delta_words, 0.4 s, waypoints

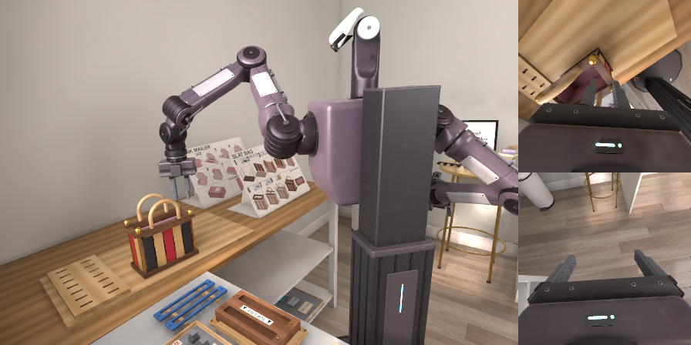R 711 548 1198, 48 73 49, 71 0 -70, 110. L -272 332 938, 0 100 0, 100 0 9, 29. Base. Camera 542, -2 27 96, 100 6 0

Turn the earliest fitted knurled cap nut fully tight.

R right 0 L left 7 down 1 away 7 ccw 28 open 1
